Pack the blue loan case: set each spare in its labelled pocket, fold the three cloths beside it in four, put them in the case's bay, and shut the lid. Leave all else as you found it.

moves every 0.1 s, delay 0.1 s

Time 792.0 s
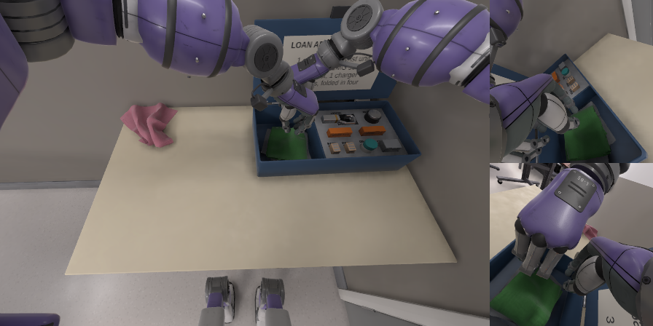C559 R530592351500600500400500499009t515535625i521559626m504559625r487559622e594536293 L530592331500600506400500499008t515465624i521442626m504442625r487441621e442515305 E500560

R475491500 L474491500
R474493500 L474493500
R475495500 L475495500
R480497500e489495508 L480497500
R485498500 L485498500
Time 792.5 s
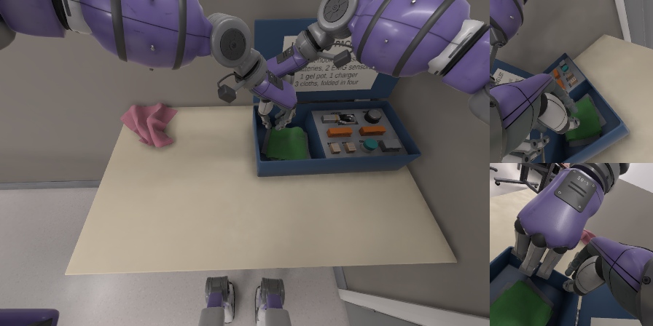C559 R518588351500600500400500499009t515535625i521559626m504559625r487559622e588534297 L517588330500600506400500499008t515465624i521442626m504442625r487441621e430513302 E500560

R492499500 L492499500
hold
L500500500
hold
R500500500
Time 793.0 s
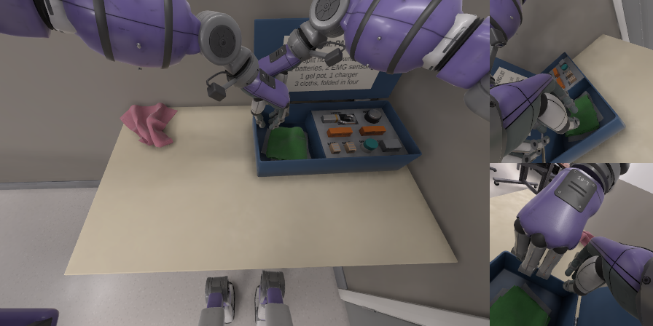C559 R515588351500600500400500499009t515535625i521559626m504559625r487559622e586533298 L515588330500600506400500499008t515465624i521442626m504442625r487441621e428512301 E500560

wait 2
B499502500
B497506500
B495511500
B494516500
B493520500
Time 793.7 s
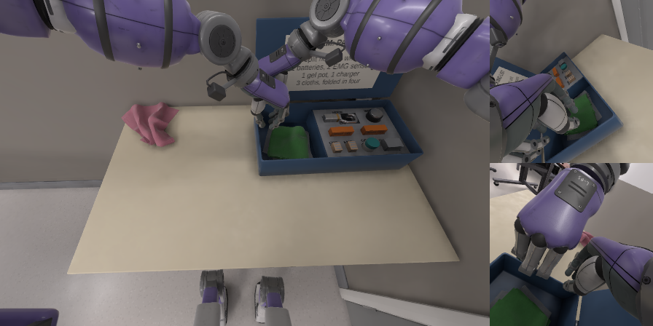C559 R515588351500600500400500499009t515535625i521559626m504559625r487559622e585533297 L515588330500600506400500499008t515465624i521442626m504442625r487441621e427512301 E500560

B491524500
B490527500
B488530499
B487532499
B487535500
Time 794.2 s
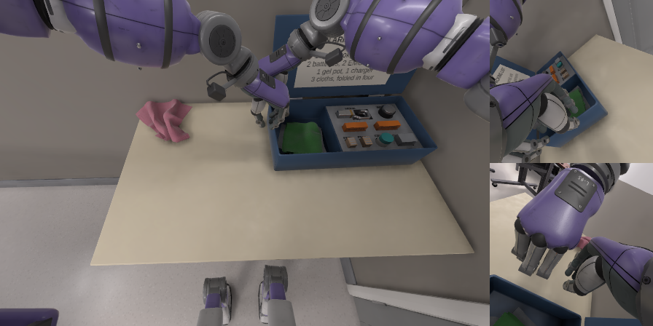C559 R515588351500600500400500499009t515535625i521559626m504559625r487559622e585533297 L515588330500600506400500499008t515465624i521442626m504442625r487441621e427512301 E500560

B487537500
B486538500
B485538500
B485538500
B485538499
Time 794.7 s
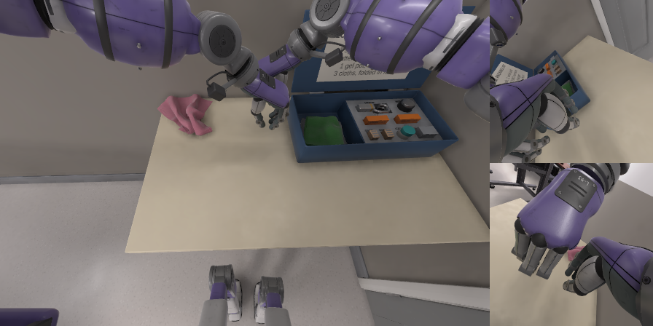C559 R515588351500600500400500499009t515535625i521559626m504559625r487559622e584533297 L515588330500600506400500499008t515465624i521442626m504442625r487441621e426512301 E500560

B486536500
B487535500
B488533500
B489530499
B489528500
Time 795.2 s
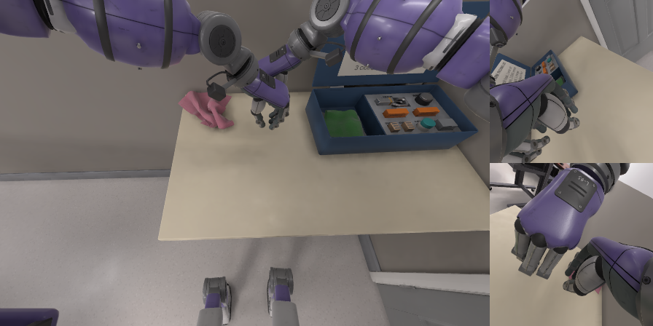C559 R516588351500600500400500499009t515535625i521559626m504559625r487559622e585533297 L515588330500600506400500499008t515465624i521442626m504442625r487441621e427512301 E500560

B490524500
B492520500
B494516500
B496512500
B497507500
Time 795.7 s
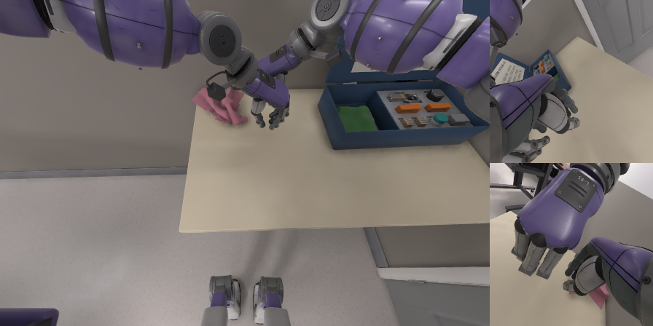C559 R516588351500600500400500499009t515535625i521559626m504559625r487559622e586533298 L515588330500600506400500499008t515465624i521442626m504442625r487441621e428512301 E500560

hold
hold
hold
hold
hold
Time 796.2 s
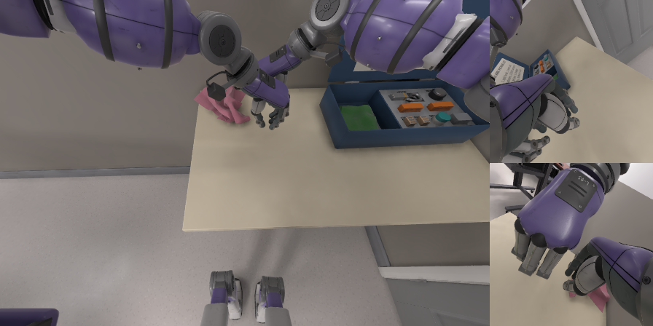C559 R515588351500600500400500499009t515535625i521559626m504559625r487559622e586533298 L515588330500600506400500499008t515465624i521442626m504442625r487441621e428512301 E500560

hold
hold
hold
B504503500
B513509500
B526517500
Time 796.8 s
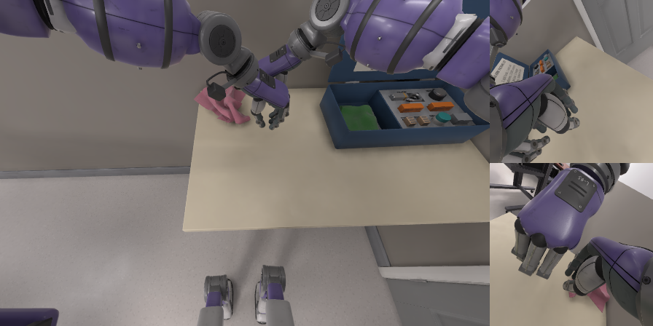C559 R515588351500600501400500499009t515535625i521559626m504559625r487559622e585533299 L515588331500600506400500499008t515465624i521442626m504442625r487441621e427512303 E500560

B537525500
B541529500
B541529500
B536525500
B526517500
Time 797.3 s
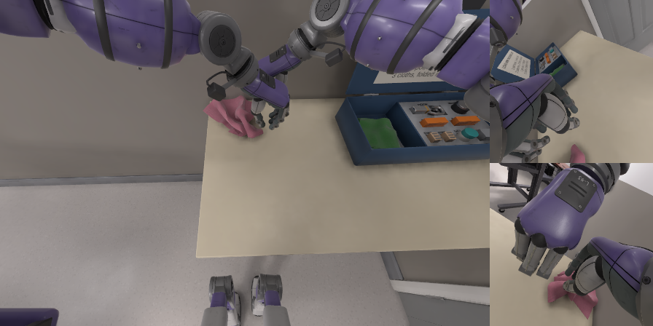C560 R516588350500600500400500499009t515535625i521559626m504559625r487559622e586533299 L515588330500600505400500499008t515465624i521442626m504442625r487441621e428512303 E500560

B514509500
hold
hold
hold
hold
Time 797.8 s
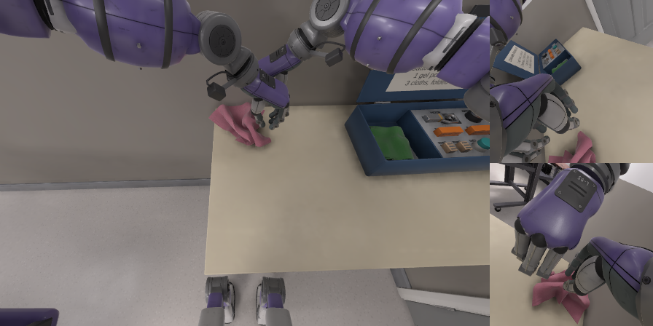C559 R515588351500600500400500499009t515535625i521559626m504559625r487559622e586533298 L515588330500600506400500499008t515465624i521442626m504442625r487441621e428512302 E500560

hold
hold
hold
R501500499500503500500t500497500i500503500m500503501r500503500 L498500500500499499500t500504500i500496499m500496500r500496500
R502500499500507501500t500491500i500509500m500509501r500509500 L494500500500497498500t500510500i500490499m500490500r500491500
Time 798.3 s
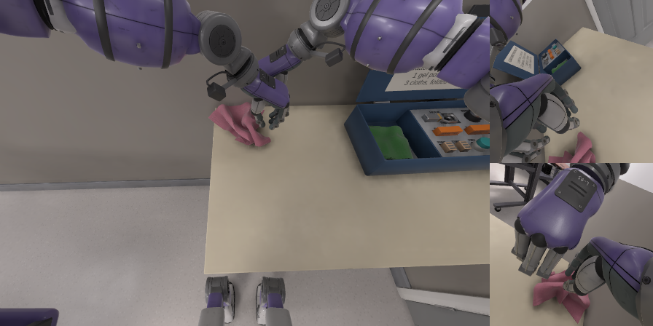C559 R515588351500600500400500500009t515535625i521559626m504559625r487559622e587533298 L515588330500600506400500499008t515465624i521442626m504442625r487441621e428512301 E500560

R504500498500511501500t500486500i500514500m500513500r501509500 L491501499500496497500t500515500i500485500m500487500r500491500
R505500497500514501500t501487500i500512500m500512500r500512500 L489501499500495496500t500513500i500487500m500487500r500487500
R506500496500516501500 L487501499500494495500
R507500496499518501500i500503500 L485501500500493495500i500497500
R507500496499518501500 L485502500500493495500
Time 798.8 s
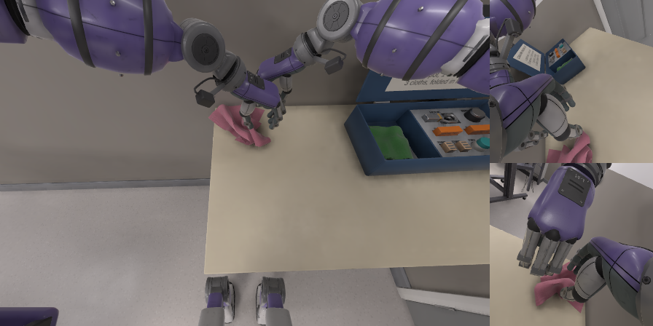C559 R518588349498600500403498524039t515520625i521573626m504574626r487574622e595532293 L510588330507600506401507490040t515481624i521425625m504425625r487425621e420512298 E500560

R507500496500518501500e514491490 L485503499500493495500
R507500495500518501500e514489490 L485503499500494495500
R507499495500517501500e512491491 L485502499501494495500
R507500495499517502500e511494491 L485503500500493495500
R507499496499518502500 L485502500500493495500
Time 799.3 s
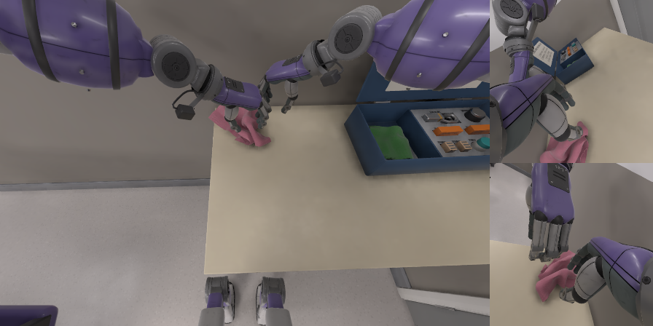C559 R522587347496600501416497554040t515519625i521574626m504574626r487575622e602527288 L502589330515598508404517478041t515481624i521425625m504425625r487424621e411512293 E500560

R507501495499518501500 L484505499500493495500
R507500495500518501500 L484504499500493495500
R507500494500518501500 L484504500500494495500
R508500495499518501500 L484505500500494495500
R507500495499518502500 L484505500500493495500
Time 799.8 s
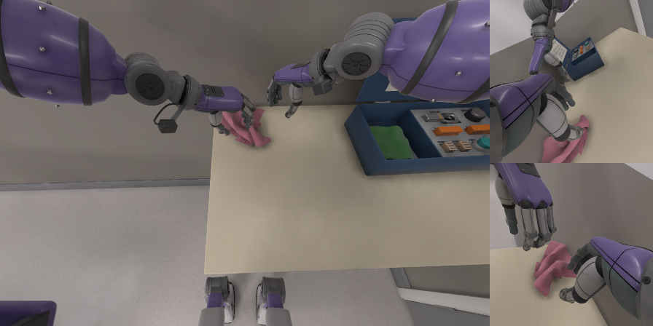C559 R525587344494600502438495578040t515519625i521574626m504574626r487575622e606527284 L494591330523597511409526466041t515481624i521425625m504425625r487424621e404513287 E500560

R508500495500518502500 L484504500501493495500
R508500495500518503500 L483505500502494495500e489500491
R509500495500518504500 L482506501503493495500e484512487
R509500495500517505500 L481507503504493494500e479521483
R510501493499517506500 L480509505504493494500e476530479
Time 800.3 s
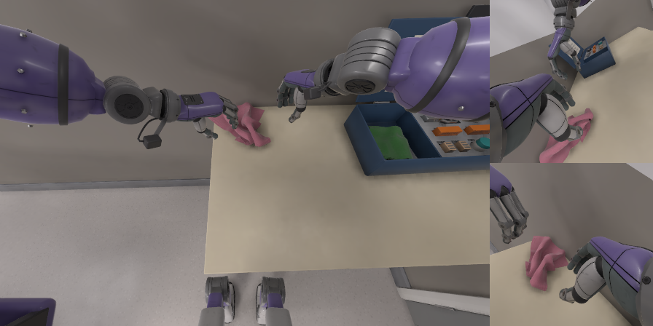C559 R530588342489599504467493594040t515519625i521574626m504574626r487575622e609530280 L485594330531593517417536456041t515481624i521425625m504425625r487424621e396516281 E500560

R510500493500516506500 L480509506504494494500
R509500494500516506500e506502492 L479510508504494494500
R509500494500515505500 L481510509504494494500
R508500495500513504500 L483509509504494495500e489544471
R508501495499512504500 L485509508503495496500e493543472
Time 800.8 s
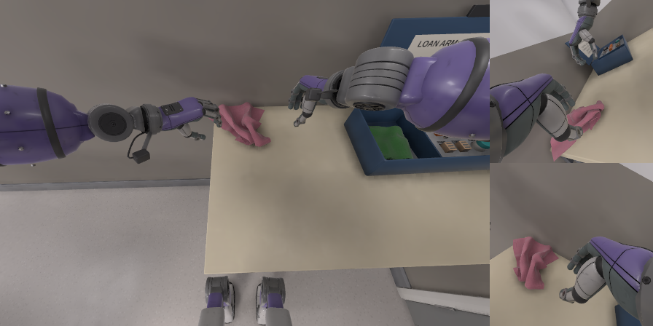C559 R535588338481598508496491600040t515519625i521574626m504574626r487575622e612532276 L475599334538588528427547450041t515481624i521425625m504425625r487424621e386538266 E500560

R508501495499513505500 L483510509504494495500e498544472
R508501494500514505500 L483511511504494494500
R508500493500515506500 L484512512504493494500
R508500493500516506500 L485513512505493494500
R508501494500517506500 L487513512505493493500
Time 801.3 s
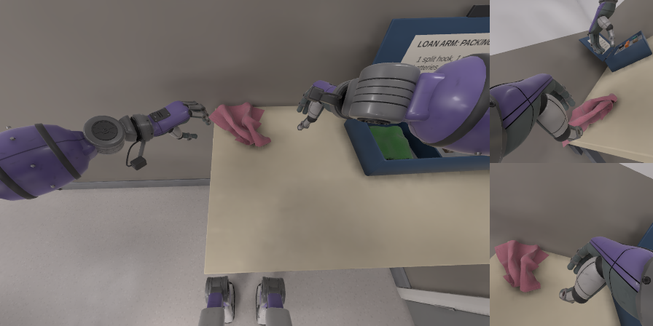C559 R539588336474596514523493597040t515519625i521574626m504574626r487575622e614534273 L466604340542582538438557446041t515481624i521425625m504425625r487424621e388560253 E500560

R507501494500517506500 L489513512505493494500
R507501494503513509500 L492512512504494495500
R507502494507509512500 L495512511504496497500
R507503493508506514500 L496513511503497497500
R506502493508506515500 L496512511503497498500
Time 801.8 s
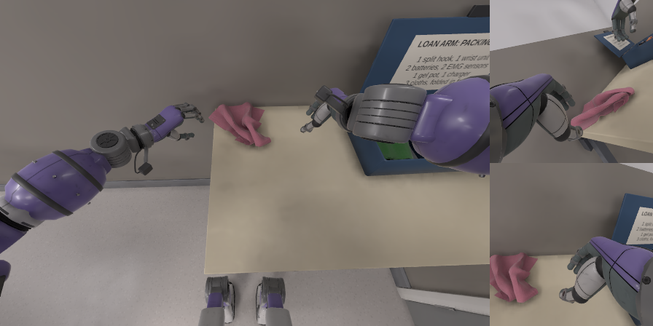C559 R542588333462589527547493588040t515519625i521574626m504574626r487575622e618538266 L462610347546575548448566446041t515481624i521425625m504425625r487424621e397576247 E500560

R506502493509506515500 L496512511503497498500
R506504493509506515500 L496513511503497498500
R506504494509506514500 L497513511503497498500
R505504494508506514500e505502486 L498513511503497498500
R504505494508506515500 L498514512503497497500
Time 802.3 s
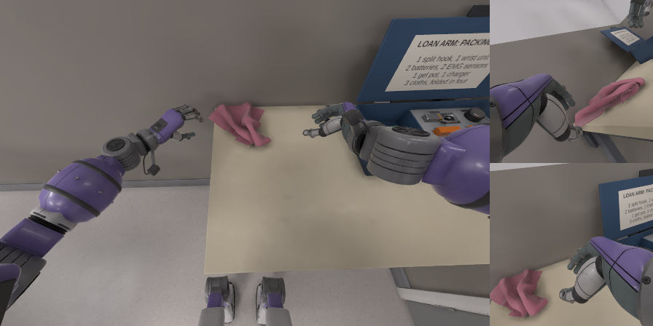C559 R545589330445570545558494581040t515519625i521574626m504574626r487575622e622540255 L460617353546570554454571447041t515481624i521425625m504425625r487424621e407586247 E500560

R504504495509506514500 L498513512502497497500
R503505494508506514500 L499512511502497498500
R503504495507506513500 L499511510502498498500
R501504497506505510500e499514492 L499509509502498498500
R501503498505503507500e498517488 L499507507502498499500
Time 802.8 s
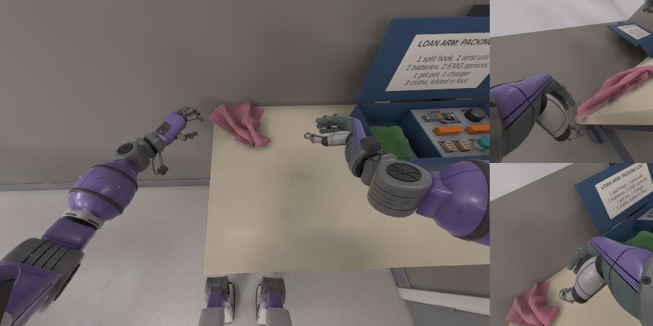C559 R546590328435548559567499574040t515519625i521574626m504574626r487575622e623545250 L459623359547565559460576448041t515481624i521425625m504425625r487424621e417591250 E500560

R501502498503502504500 L500504504
R501500499501501502500
hold
hold
hold
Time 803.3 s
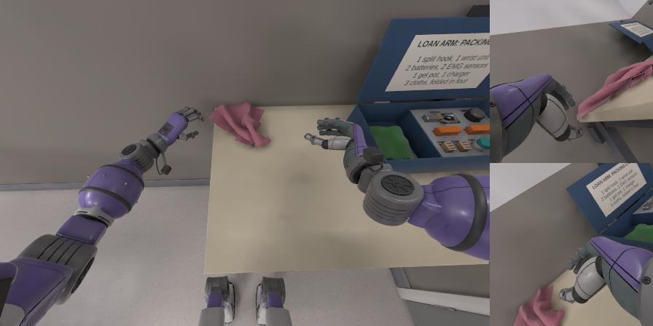C559 R546591327434542562569500572040t515519625i521574626m504574626r487575622e622547248 L459625360546564561461577449041t515481624i521425625m504425625r487424621e419592251 E500560

hold
L500501499
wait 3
L500500501t500494500i500504500m500504500r500505500
L501501503
L502502504i500504500m500504500r500505500
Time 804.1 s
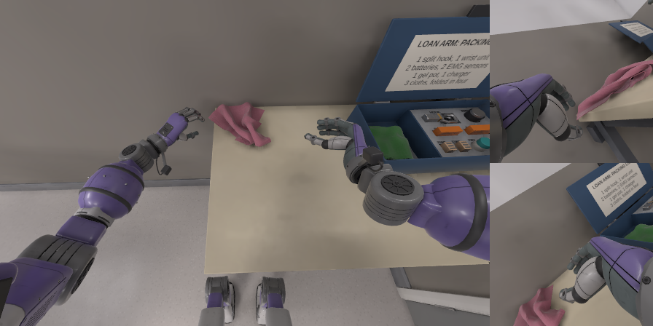C559 R546591327434542562569500572040t515519625i521574626m504574626r487575622e622547248 L459625360546564561461577449035t515477624i521428625m504428625r487428621e419592251 E500560

L503503504t500497500i500504500m500504500r500504500
L503503505i500501500m500500501
L502502505t501493499i500503500m500501500
L502502505t500501500i500499500
L502503504t501495499i500504499m500502499
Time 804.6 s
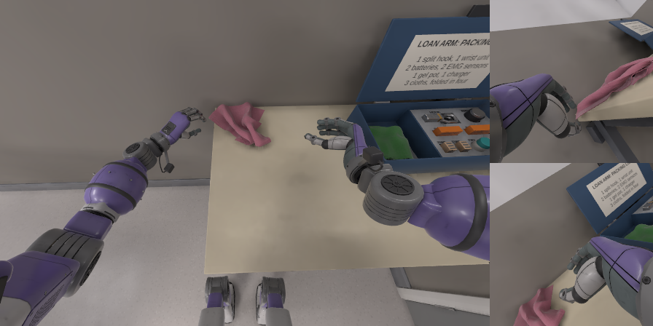C559 R546591327434542562569500572040t515519625i521574626m504574626r487575622e622547248 L460626363546564561461577449026t515472624i521431625m504430625r487431621e421592254 E500560

L502503505t500502500i500501500m500501500
L502503505t500498500
L503502505t500494499i500503500m500501500
L503502505t501489498i500505499m500502500
L503502505t500504500i500499500m500501500
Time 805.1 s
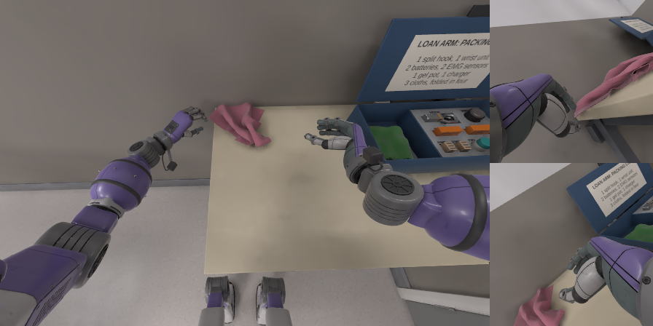C559 R546591327434542562569500572040t515519625i521574626m504574626r487575622e622547248 L462628366546564561461577449018t516467623i521435625m504432625r487431621e424592257 E500560

L502502504t499507502
L503502504t499509502
L503501505
L503501505
L503501505
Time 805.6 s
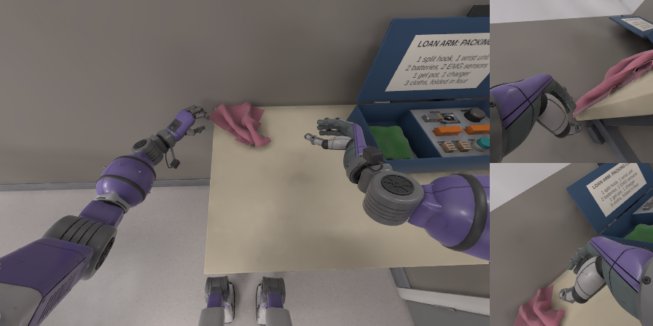C559 R546591327434542562569500572040t515519625i521574626m504574626r487575622e622547248 L463629368546564561461577449027t515474625i521432625m504432625r487431621e426591260 E500560

L503502505
L503501505
L503500505
L503500505
L503500505
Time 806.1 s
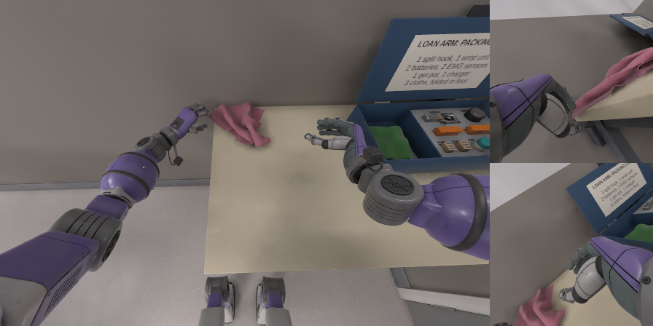C559 R546591327434542562569500572040t515519625i521574626m504574626r487575622e622547248 L465629371546564561461577449027t515474625i521432625m504432625r487431621e428591263 E500560

L503500505
L504500505
L504500504
L503500504
L503500505
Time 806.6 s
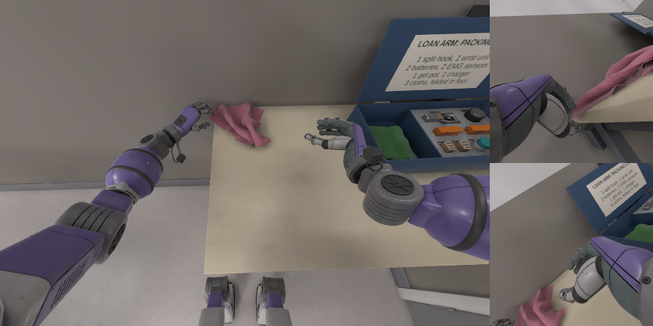C559 R546591327434542562569500572040t515519625i521574626m504574626r487575622e622547248 L467629373546564561461577449027t515474625i521432625m504432625r487431621e430590266 E500560

L503500505
L504500505
L504500504
L504500504
L503500505
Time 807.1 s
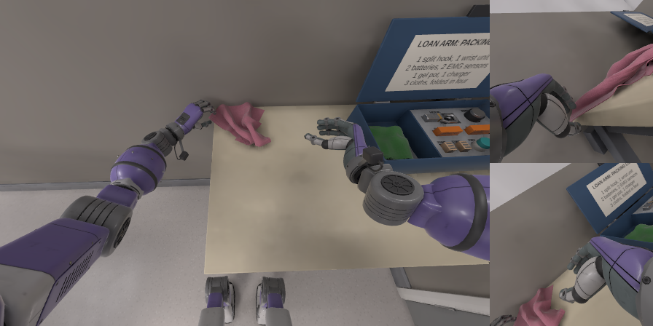C559 R546591327434542562569500572040t515519625i521574626m504574626r487575622e622547248 L469629376546564561461577449027t515474625i521432625m504432625r487431621e432589269 E500560

L503500505
L503500504
L504499503
L503497502
L501495501
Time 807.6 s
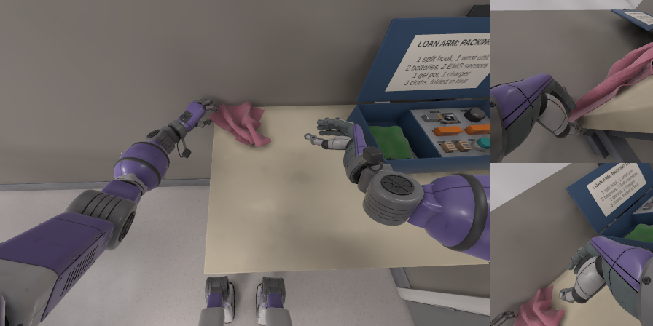C559 R546591327434542562569500572040t515519625i521574626m504574626r487575622e622547248 L470629378546564561461577449027t515474625i521432625m504432625r487431621e434588271 E500560

L499495501
L500495500
L501494500
L501495499
L502495500
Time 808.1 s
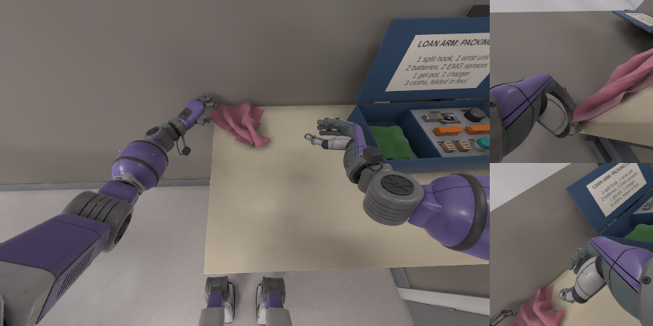C559 R546591327434542562569500572040t515519625i521574626m504574626r487575622e622547248 L470626378546564561461576449027t515474625i521432625m504432625r487431621e432588270 E500560

L503495500
L504496500
L505498499
L504499499
L503499499
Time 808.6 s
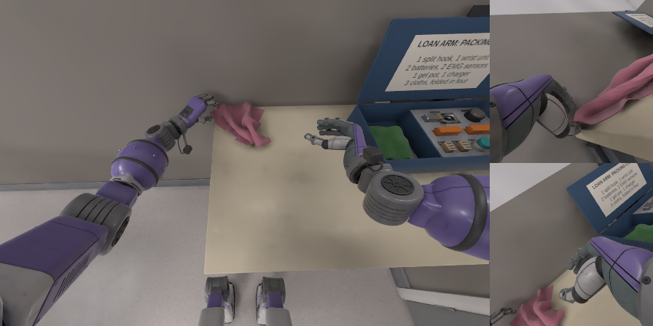C559 R546591327434542562569500572040t515519625i521574626m504574626r487575622e622547248 L472624378546564561461576449028t513476625i521432625m504432625r487431621e432589269 E500560

Lt503498499
hold
L501500500t504495499r500501500
Lt503494500i500504500m500504500r500505500
Lt503495500
Lt503495500i500504500m500504500r500505500
L502500501t503493500i500504500m500504500r500505500
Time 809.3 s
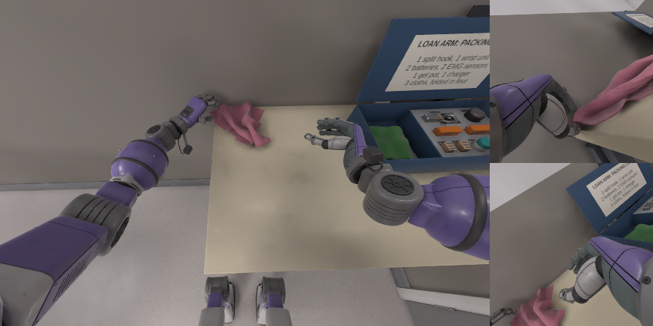C559 R546591327434542562569500572040t515519625i521574626m504574626r487575622e622547248 L472624377546565561461576449024t512475625i521436625m504436625r487436621e431589269 E500560

Li500504500m500504500r500505500
Lt503493499i500504500m500504500r500505500
Lt503491499i500504500m500504500r500505500
Li500504500m500504500r500505500
Li500504500m500504500r500505500
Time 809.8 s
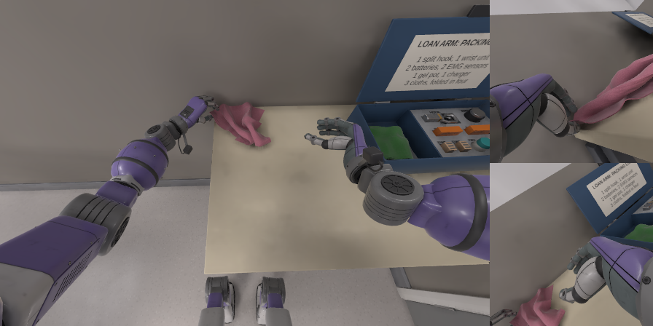C559 R546591327434542562569500572040t515519625i521574626m504574626r487575622e622547248 L472624378546565561461576449016t511472625i521441625m504442625r487443622e432588269 E500560

Lt502493500i500504500m500504500r500505500
Li500505500m500504500r500505500
Lt500496500i500505500m500504500r500505500
Lt500495500i500505500m500504500r500504500
Lt500495500i500505499m500505500r500503500
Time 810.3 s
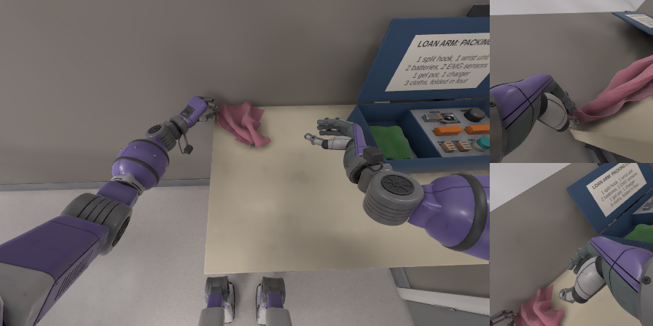C559 R546591327434542562569500572040t515519625i521574626m504574626r487575622e622547248 L473624378546564561461577449000t515463625i521448626m504448625r487451622e432589269 E500560

Lt500494500i500506499m500505500
Lt500491499m500505500
Lt501490497i499506498m500502498
Lt502482494i498510496m500505497
Lt503475491i498513495m501507496
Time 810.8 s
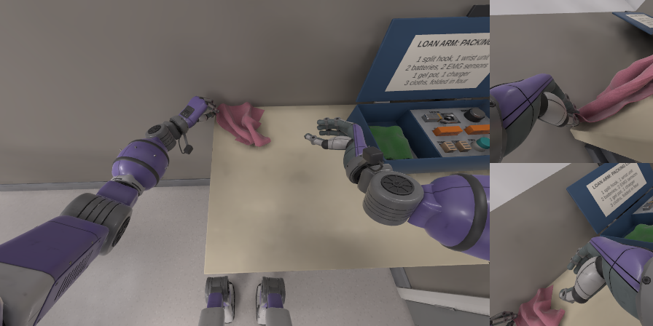C559 R546591327434542562569500572040t515519625i521574626m504574626r487575622e622547248 L473624378546564561461577449000t514462626i521450625m504450626r487453622e432589269 E500560

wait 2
L500501500
L501501501
L501501501
L501501501
L501501501
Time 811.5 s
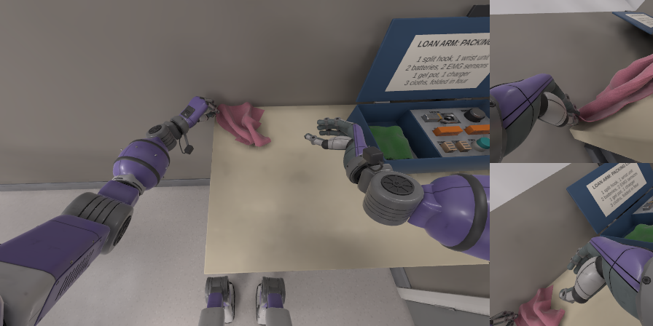C559 R546591327434542562569500572040t515519625i521574626m504574626r487575622e622547248 L473624378546564561461576449000t514461626i522451625m505450626r487453622e433588269 E500560

hold
L500501501
L500501501
hold
hold
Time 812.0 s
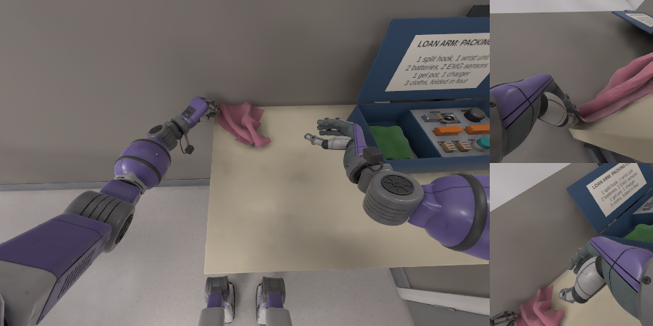C559 R546591327434542562569500572040t515519625i521574626m504574626r487575622e622547248 L473625378546564561461577449000t514461626i522451625m505450626r487453622e433588270 E500560

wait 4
L500494500498500501500
L501488499497499502500
L501481497496498504500
L503477496494498504500
L504475496494498504500
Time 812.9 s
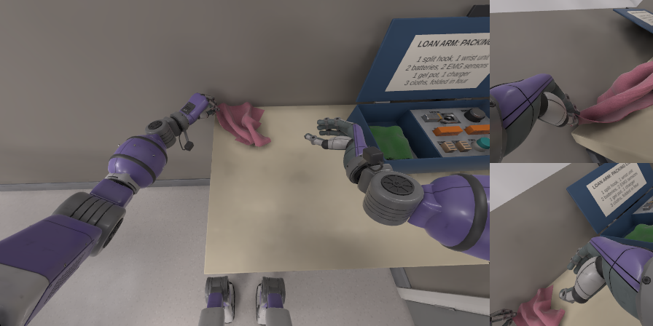C559 R546591327434542562569500572040t515519625i521574626m504574626r487575622e622547248 L474619378542569558459572444000t514461626i522451625m505450626r487453622e423585269 E500560

L505476495494498504500
L506475495494498504500
L504480494494498503500
L502484494494498503500
L502483493494498504500
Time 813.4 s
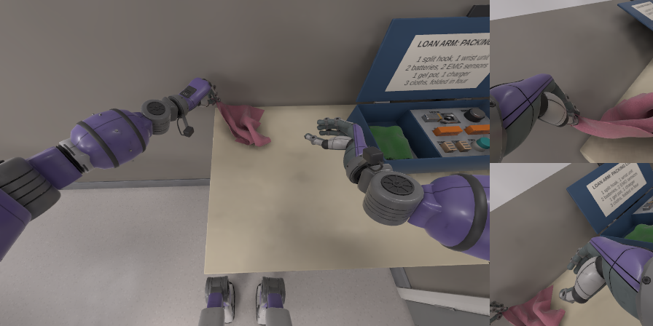C559 R546591327434542562569500572040t515519625i521574626m504574626r487575622e622547248 L476607375535578552457563435000t514461626i522451625m505450626r487453622e405560279 E500560

L503478493493496504500
L504476491493495504500
L505474491493495504500e500446516
L507475490493495504500
L508474490493495504500
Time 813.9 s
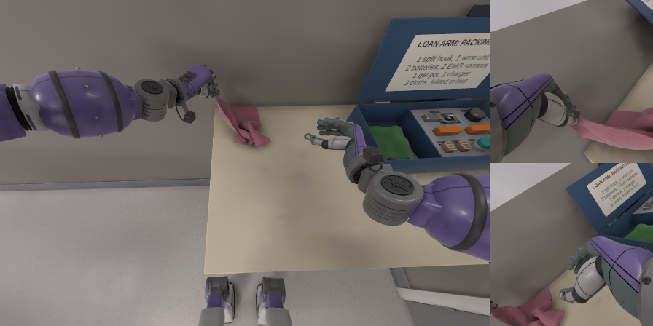C559 R546590327434542562569500572040t515519625i521574626m504574626r487575622e622547248 L477594370526585546459553425000t514460626i522451625m505450626r487453622e403532288 E500560

L508475489493494503500
L508474489493494503500
L509475488494495503500e511463505
L510475488494495503500e512463504
L510475488494494503500e513467502
